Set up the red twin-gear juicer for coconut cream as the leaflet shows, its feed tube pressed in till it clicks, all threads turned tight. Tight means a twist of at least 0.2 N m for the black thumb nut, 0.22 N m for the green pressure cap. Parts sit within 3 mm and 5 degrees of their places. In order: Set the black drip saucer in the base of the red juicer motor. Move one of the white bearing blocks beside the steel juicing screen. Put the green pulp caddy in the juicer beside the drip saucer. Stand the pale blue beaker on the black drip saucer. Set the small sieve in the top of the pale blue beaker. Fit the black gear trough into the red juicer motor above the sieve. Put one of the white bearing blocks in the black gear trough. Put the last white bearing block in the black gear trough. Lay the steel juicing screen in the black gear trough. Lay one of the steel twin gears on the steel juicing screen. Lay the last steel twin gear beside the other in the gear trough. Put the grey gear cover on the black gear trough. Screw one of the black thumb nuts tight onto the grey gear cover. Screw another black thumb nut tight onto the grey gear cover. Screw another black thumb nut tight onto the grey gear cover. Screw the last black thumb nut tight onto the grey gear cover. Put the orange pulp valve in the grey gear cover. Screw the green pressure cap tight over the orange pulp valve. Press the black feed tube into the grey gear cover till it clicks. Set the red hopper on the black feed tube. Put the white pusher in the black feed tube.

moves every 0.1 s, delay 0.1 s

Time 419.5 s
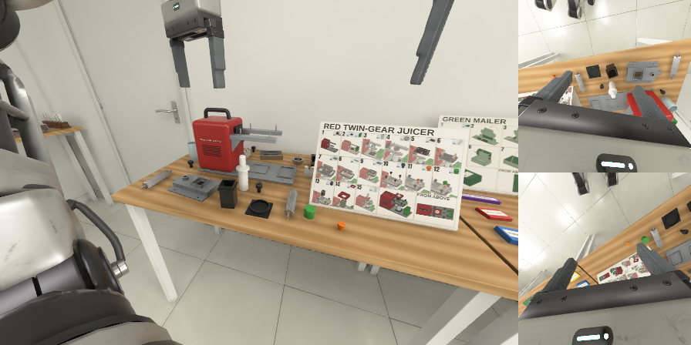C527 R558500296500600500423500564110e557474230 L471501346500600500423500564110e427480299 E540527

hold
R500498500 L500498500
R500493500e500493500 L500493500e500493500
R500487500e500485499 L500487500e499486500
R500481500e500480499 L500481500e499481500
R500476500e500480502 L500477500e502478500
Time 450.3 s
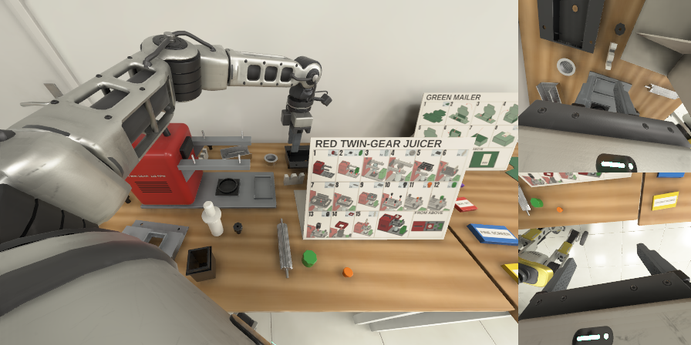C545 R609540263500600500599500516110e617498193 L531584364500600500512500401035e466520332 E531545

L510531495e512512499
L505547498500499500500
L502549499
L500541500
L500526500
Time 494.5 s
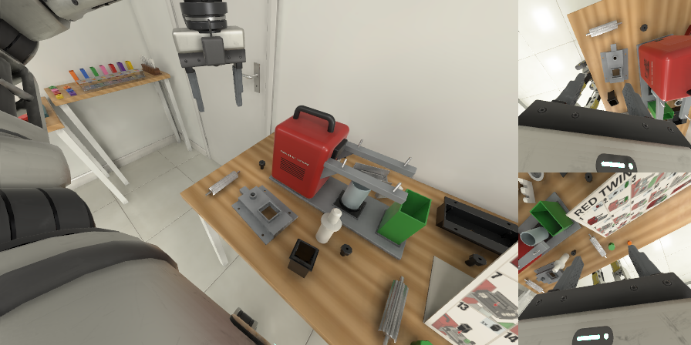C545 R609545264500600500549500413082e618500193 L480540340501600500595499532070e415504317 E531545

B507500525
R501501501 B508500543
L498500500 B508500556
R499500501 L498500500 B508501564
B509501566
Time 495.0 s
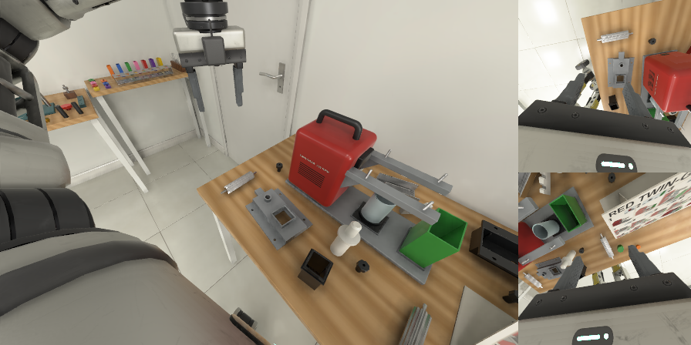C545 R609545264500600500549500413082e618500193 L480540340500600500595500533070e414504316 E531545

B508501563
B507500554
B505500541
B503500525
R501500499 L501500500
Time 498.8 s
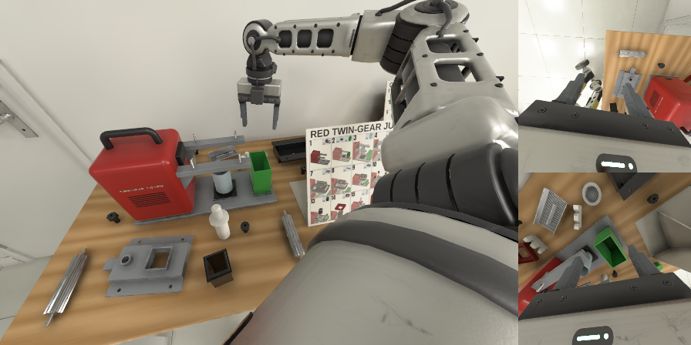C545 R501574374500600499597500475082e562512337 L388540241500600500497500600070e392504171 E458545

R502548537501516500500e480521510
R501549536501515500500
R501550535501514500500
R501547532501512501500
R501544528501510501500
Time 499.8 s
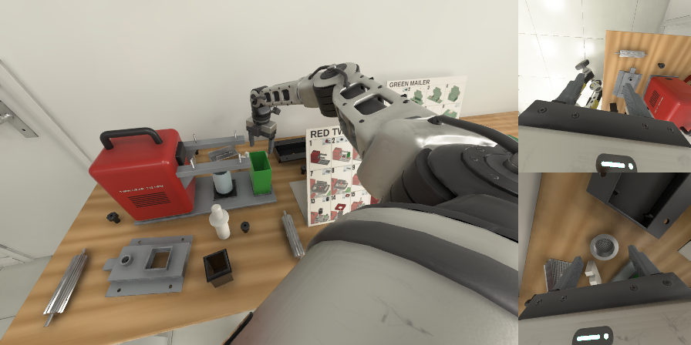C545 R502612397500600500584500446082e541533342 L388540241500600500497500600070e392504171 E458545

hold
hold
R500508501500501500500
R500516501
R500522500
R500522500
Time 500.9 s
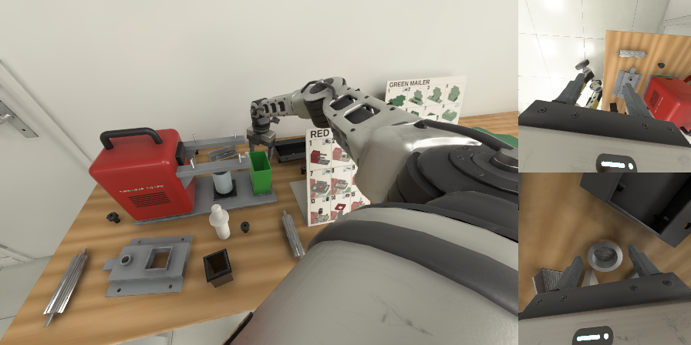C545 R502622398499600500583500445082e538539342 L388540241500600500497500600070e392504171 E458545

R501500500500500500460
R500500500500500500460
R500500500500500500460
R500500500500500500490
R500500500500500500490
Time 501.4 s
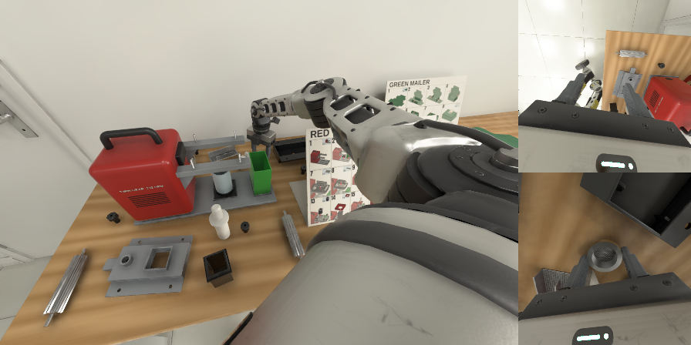C545 R502622398499600500583500445059e538539342 L388540241500600500497500600070e392504171 E458545

R500500500500500500490
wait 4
R500485499
R499469498
R499452493500498500500
R498443486500496499500
R497439480499494500500
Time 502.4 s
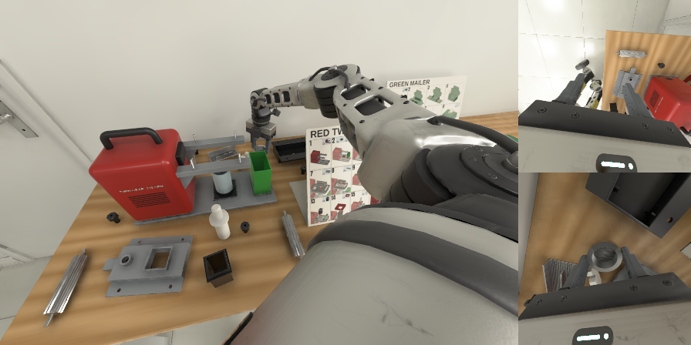C545 R502607396499600500585501447059e547527342 L388540241500600500497500600070e392504171 E458545

R497441475499492500500e525468494
R498441472499491500500e524470492
R498442470499491499500
R495445466499488499500
R490449462499485500500
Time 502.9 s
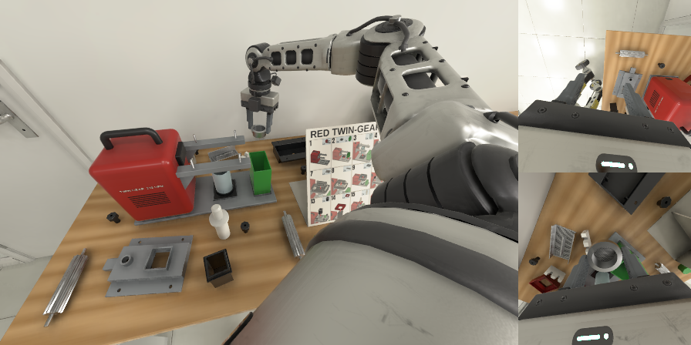C545 R500573379500600500593500463059e559513338 L388540241500600500497500600070e392504171 E458545

R481458457499481500500
R472469455499477500500
R460484458500475500500
R451500463500476500500e465487503
R451520470499480500500
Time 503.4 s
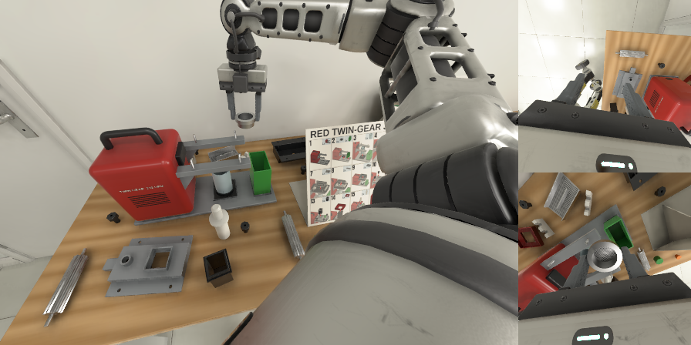C545 R485559359500600501600500498059e552506338 L388540241500600500497500600070e392504171 E458545

R458536477499484500500
R471550486500490500500
R484556492500495501500
R494550496
R498539499
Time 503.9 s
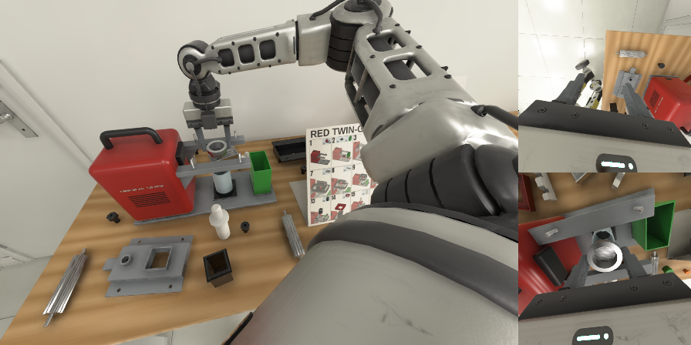C545 R469582350500600500598500520059e539513341 L388540241500600500497500600070e392504171 E458545

R500521500
R500507500500500500500
hold
hold
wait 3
R501503501
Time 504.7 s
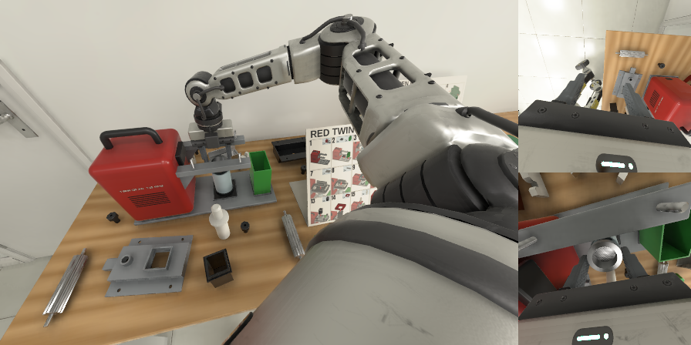C545 R469589350500600500598500520059e538516341 L388540241500600500497500600070e392504171 E458545

R501506501
R500508501
R500507500
R500508500
R500509500
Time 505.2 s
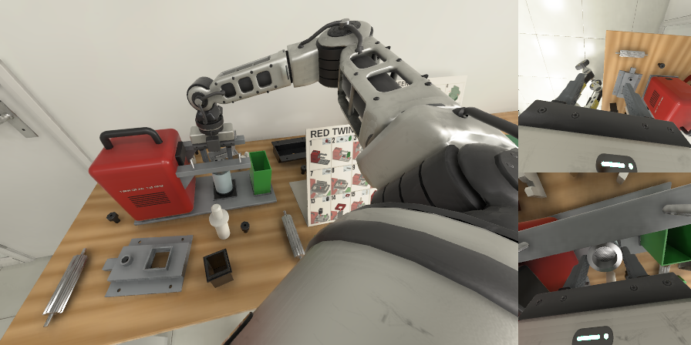C545 R469593350500600500598500520059e538517341 L388540241500600500497500600070e392504171 E458545

R500508500
R500506500
hold
hold
hold
R500501500500500500512
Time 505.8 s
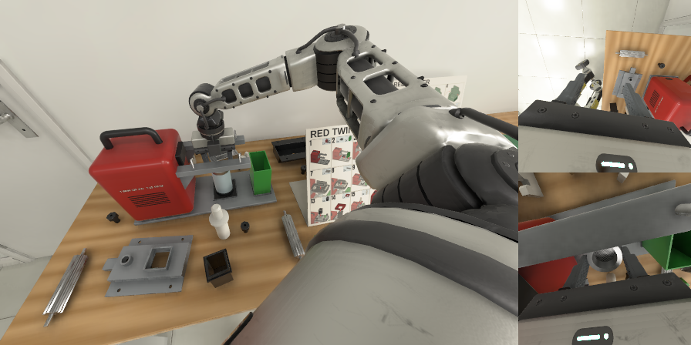C545 R469596350500600500598500520059e537519342 L388540241500600500497500600070e392504171 E458545

hold
hold
hold
R501493500
R502481501
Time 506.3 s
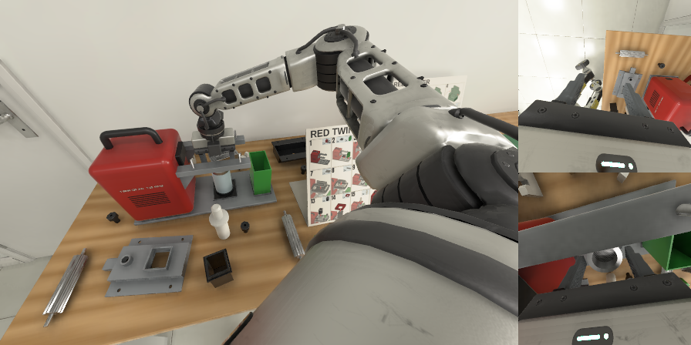C545 R469595350500600500598500520071e537518341 L388540241500600500497500600070e392504171 E458545

R509469504e512486498
R522461509500499500500e525482496
R536459515500499500460
R545461518499499500460
R550468522500499500469
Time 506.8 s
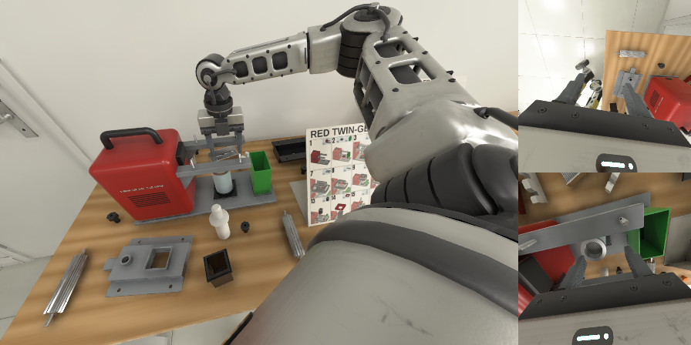C545 R481578355500600500598500521040e553512339 L388540241500600500497500600070e392504171 E458545

R553478527500498499500
R550494533
R544511538500499499500
R536527541500499500500e511511498
R528537543500499500500
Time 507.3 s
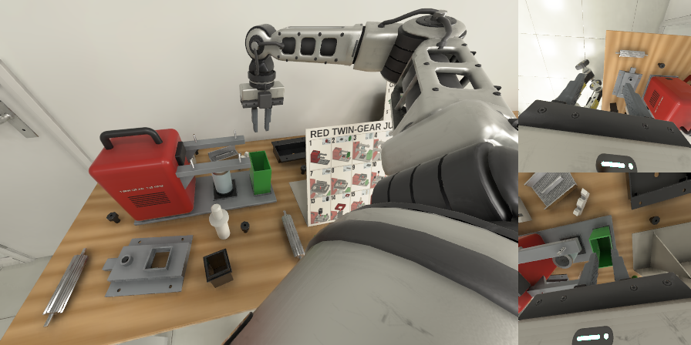C545 R508575374499600499597501523025e569516336 L388540241500600500497500600070e392504171 E458545

R522542545
R518544546501499499500
R516545543
R514546539501499500500
R511543529
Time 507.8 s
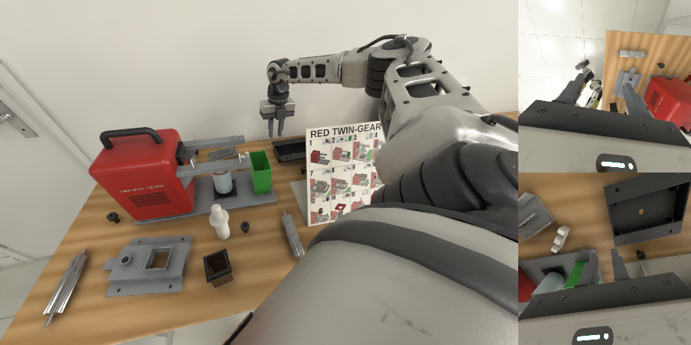C545 R517596395500600499597500525025e558525340 L388540241500600500497500600070e392504171 E458545

R505537516
R501526506
R499512501
hold
hold
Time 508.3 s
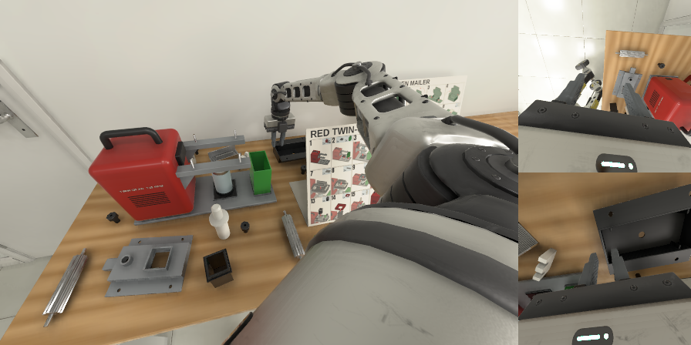C545 R519610401500600500597500525025e552532341 L388540241500600500497500600070e392504171 E458545

hold
hold
R499508500
R499516500501499500500
R499520500
R499519500
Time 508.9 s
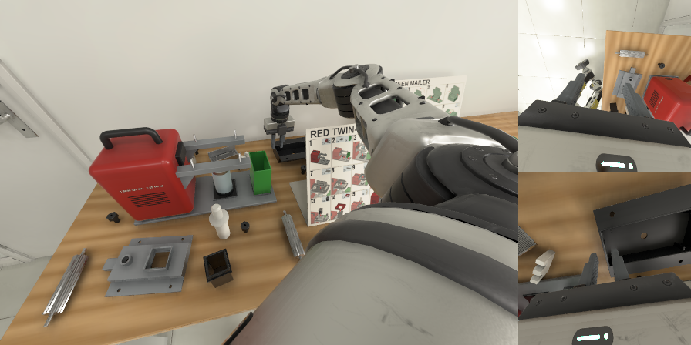C545 R519616401500600500597500526025e551534342 L388540241500600500497500600070e392504171 E458545

R499520500
R500519500
R500513500
R500506500
hold
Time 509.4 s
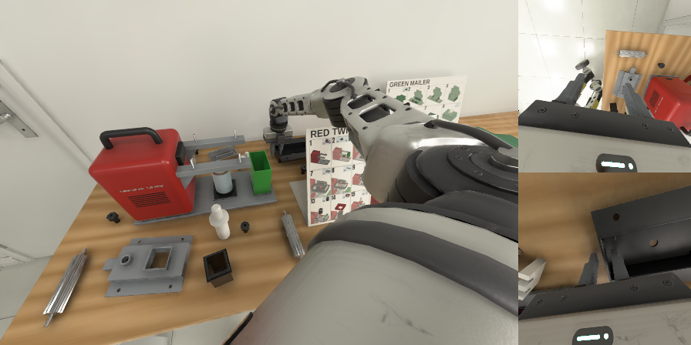C545 R519623401500600501597500526025e548539341 L388540241500600500497500600070e392504171 E458545

hold
R500500500500500500476
hold
hold
hold
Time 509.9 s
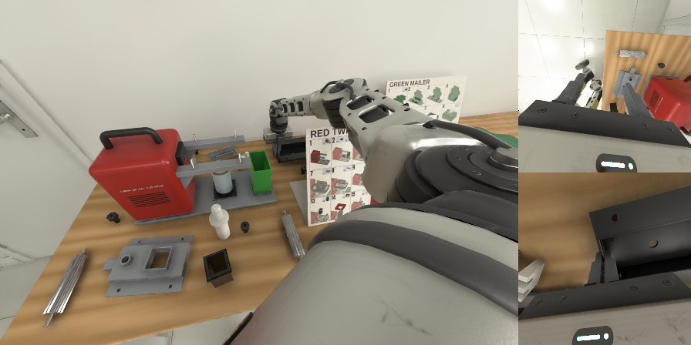C545 R519623401500600501597500526003e548539341 L388540241500600500497500600070e392504171 E458545

hold
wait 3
R500487499500499500500
R500473496500496500500
R499463490500487500500e521473499
R498461484500478499500
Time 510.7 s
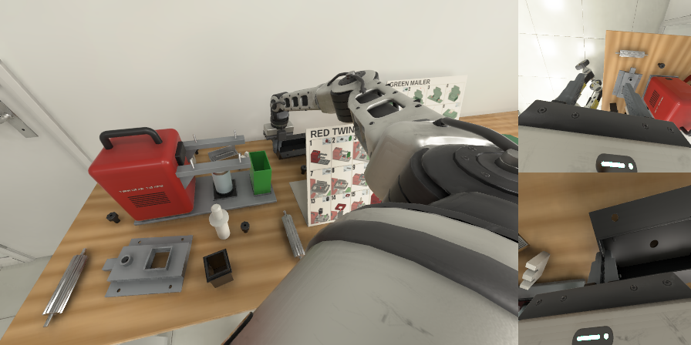C545 R519614399499600501594501534003e554532341 L388540241500600500497500600070e392504171 E458545

R499463480500473499500
R499468479500471500500
R499472480499471500500
R499473480499471499500
R499474481500471499500
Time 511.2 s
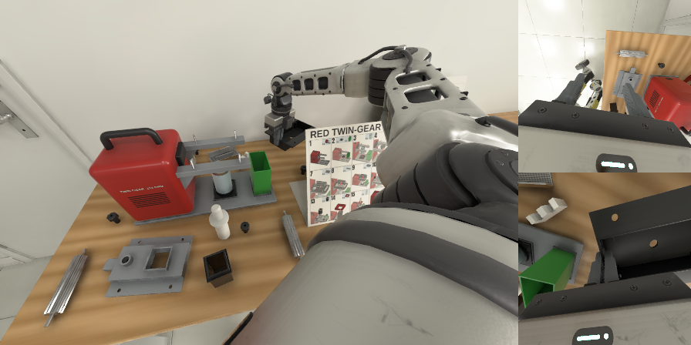C545 R518596387499600500559500581003e567524337 L388540241500600500497500600070e392504171 E458545

R498475482500471500500
R497475483500471500500
R496476484500471499500
R496476485500472500500
R495476486500472500500
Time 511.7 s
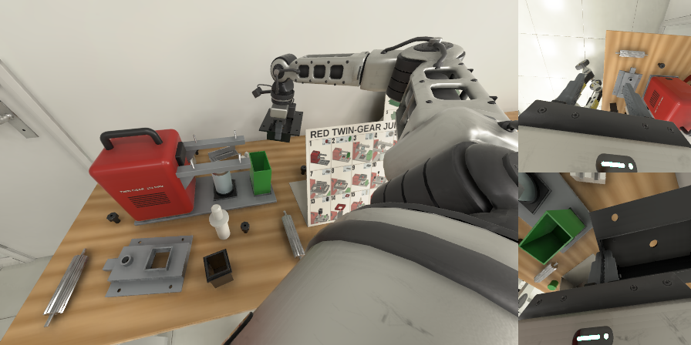C545 R517584379499600500513500599003e573522334 L388540241500600500497500600070e392504171 E458545

R494477487501471500500e502492498
R492477488501471500500
R491476488500471500500
R490477489500471500500
R489477490501471500500
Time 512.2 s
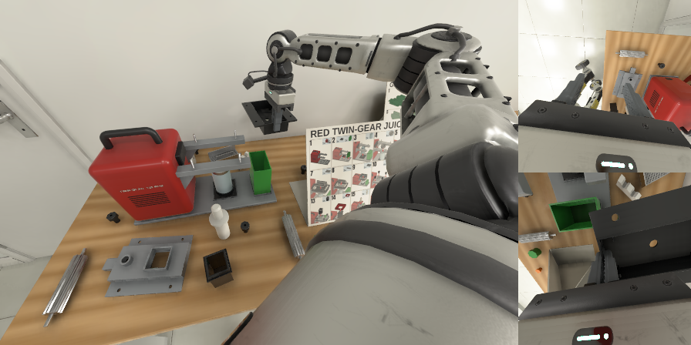C545 R512570372499600499454500589003e574518334 L388540241500600500497500600070e392504171 E458545

R488478491501471500500
R487480492500471500500
R486481493500471500500
R484483493501471500500e491490502
R483486492501471501500e490489502
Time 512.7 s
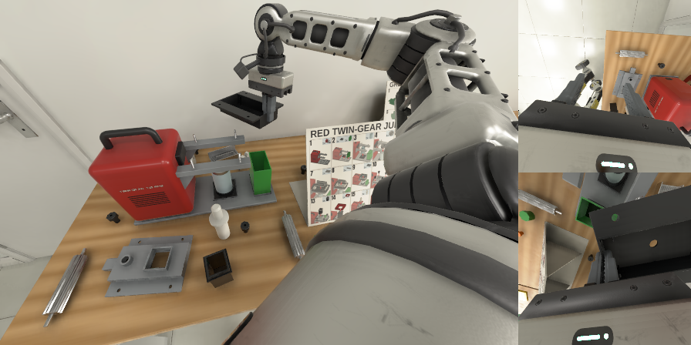C545 R504561367500600500414501552004e569515335 L388540241500600500497500600070e392504171 E458545

R482490493500472501500
R482493493500472501500
R481496493501471501500
R481499493501472501500
R482503493500473501500
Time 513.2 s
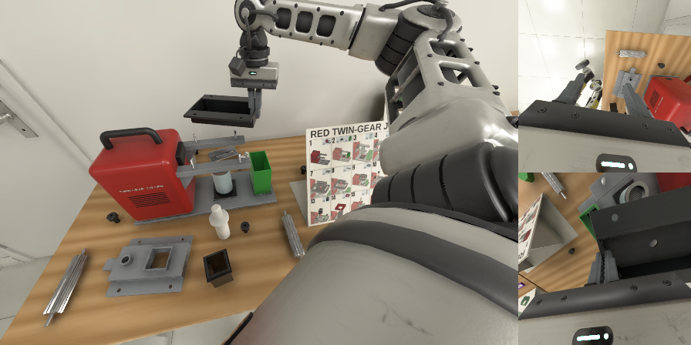C545 R496558364500600500400500505004e562512337 L388540241500600500497500600070e392504171 E458545

R483509494500476501500
R489516496500484500500
R495519498500492501500
R498513499
hold
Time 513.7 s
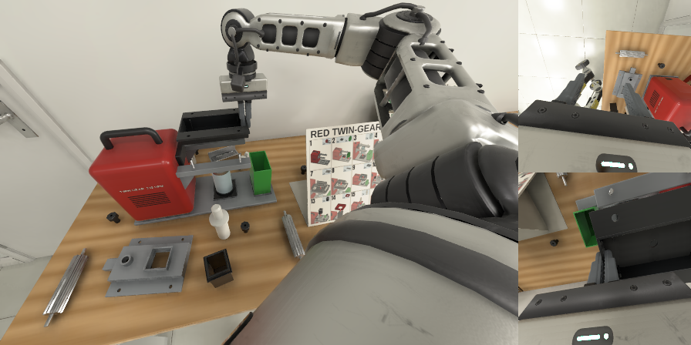C545 R490566362500600500402500479004e559514338 L388540241500600500497500600070e392504171 E458545

hold
R500499500500500500500
hold
hold
hold
R501500492
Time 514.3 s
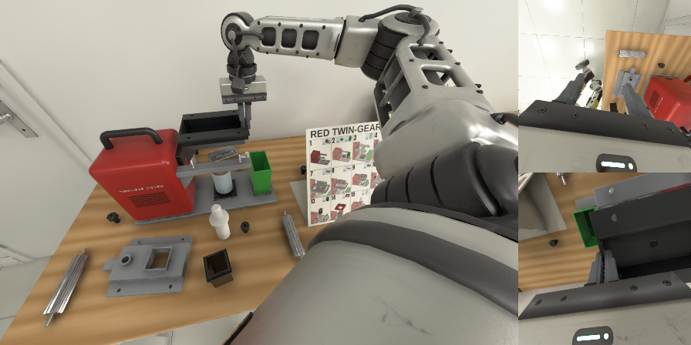C545 R490566362500600500402500479004e559514339 L388540241500600500497500600070e392504171 E458545

R502502485
R502502482
R502503483
R500505490
R498507496e499498500
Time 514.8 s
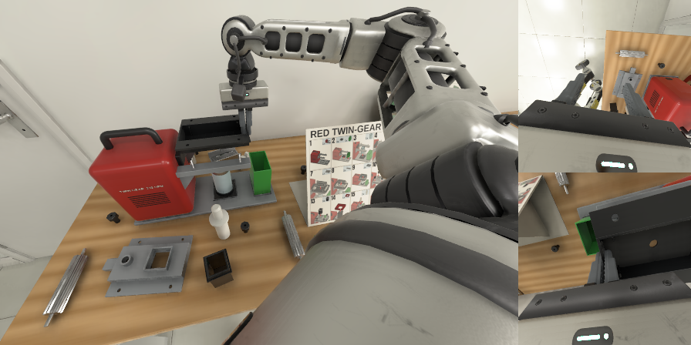C545 R491567354500600500402500479004e562515338 L388540241500600500497500600070e392504171 E458545

R498510499
R499512500
R501514500
R501513500
R500510500
